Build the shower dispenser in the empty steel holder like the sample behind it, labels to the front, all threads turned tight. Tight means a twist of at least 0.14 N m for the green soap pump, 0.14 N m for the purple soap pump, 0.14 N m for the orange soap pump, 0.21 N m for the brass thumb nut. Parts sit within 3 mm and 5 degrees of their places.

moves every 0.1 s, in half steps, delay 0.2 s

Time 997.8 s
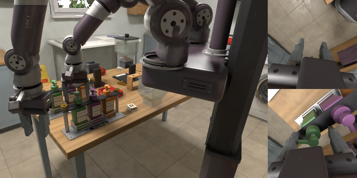C524 R443597431500600500593500537075e494494443 L431595367500600500600500494041e461474371

R504498500500380502500
R504498500500380500500
R502498502500382500500
R502498502500380500500
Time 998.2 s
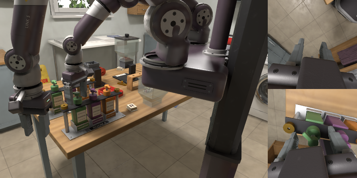C524 R443597431500600500532500595075e494493443 L431595367500600500600500494041e461474371

R502498502500380500500
R502498500500380500500
R502498500500380502500
R504498500500380502500
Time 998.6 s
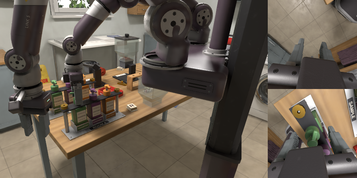C524 R443597431500600500458500591075e494494443 L431595367500600500600500494041e461474371

R504498502500382500500
R504498502500382500500
R502498500500380500500
R502498500500378500500
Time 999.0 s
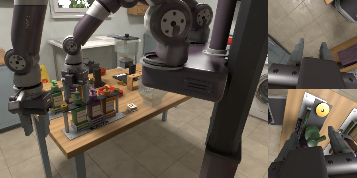C524 R443597431500600500401500516075e494494443 L431595367500600500600500494041e461474371

R502498500500380502500
R504498502498382502500
R504498502498380500500
R502500502500378500500
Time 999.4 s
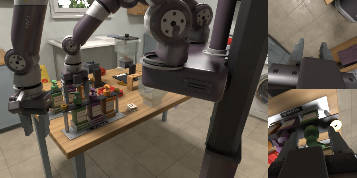C524 R443597431500600500424500435075e494494443 L431595367500600500600500494041e461474371

R502502500500398502491
R502504500500442502500
R504502500500482500464
R504500502
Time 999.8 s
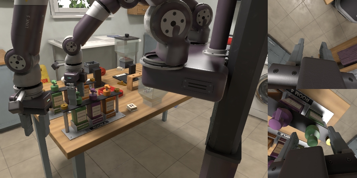C524 R443598431500600500489500401075e494494443 L431595367500600500600500494041e461474371

hold
hold
R502498500500512500500
R502498500500538500500
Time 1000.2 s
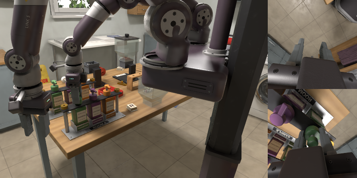C524 R443598431500600500505500400035e494494443 L431595367500600500600500494041e461474371

R502498500500566500500
R504500502500594500500
R504500502500612500500
R504500500500620500500
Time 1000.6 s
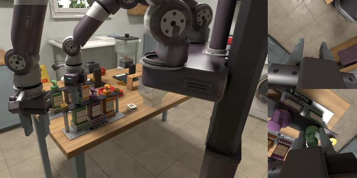C524 R443598431500600500487500401035e494495443 L431595367500600500600500494041e461474371

R502500500500620500500
R502500500500620500500
R502500500500620500500
R502500500500622500500
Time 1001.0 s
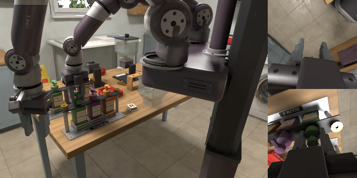C524 R443598431500600500414500449035e494494443 L431595367500600500600500494041e461474371

R502500500500620500500
R500500498500620498500
R500500498500622498500
R500500500498620500500
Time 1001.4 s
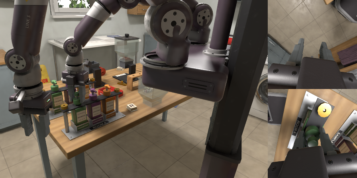C524 R444599431500600500405499532035e494494443 L431595367500600500600500494041e461474371

R500500500498618502500
R500500500500620502500
R500500500500622500500
R500500500500620500500
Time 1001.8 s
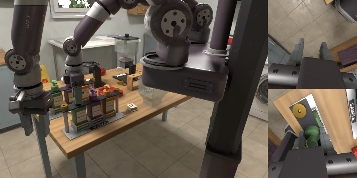C524 R444599431500600500463500593035e494495443 L431595367500600500600500494041e461474371

R500500500500620500500
R500500500500620502500
R500500502500620502500
R500500502500620500500
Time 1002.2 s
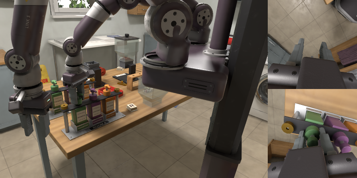C524 R444599431500600500538500592035e494495443 L431595367500600500600500495041e461474371

R500500502500620500500
R500500502500620500500
R502500502500620500500
R502500502500620502500
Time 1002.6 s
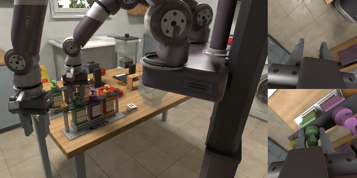C524 R443599431500600500598500521035e494495443 L431595367500600500600500495041e461474371

R502500502500622500500
R502500502500620500500
R502500502500602500500
R502498502500560500500
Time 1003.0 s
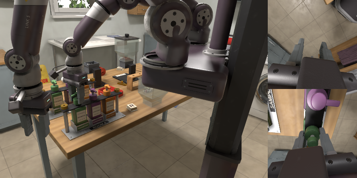C524 R443599431500600500579500439035e494495443 L431595367500600500600500494041e461474371

hold
hold
R504498500500500500531
hold
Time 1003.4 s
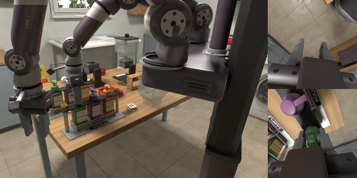C524 R443599431500600500542500409035e494495443 L431595367500600500600500494041e461474371

hold
R502498502
R502498502500498502509
R502496500500476502500
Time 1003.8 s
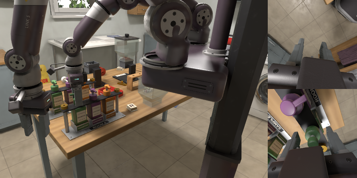C524 R443599431500600500542500409066e494495443 L431595367500600500600500494041e461474371

R504492500500448500500
R506492500500418500500
R506494502500396500500
R504496502500384500500
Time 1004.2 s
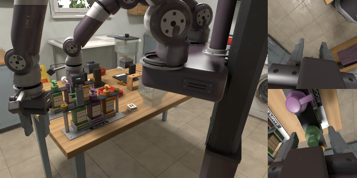C524 R443599431500600500557500418075e494495443 L431595367500600500600500494041e461474371

R502498502500382500500
R502498500500382502500
R504498500500378502500
R504498500500380500500
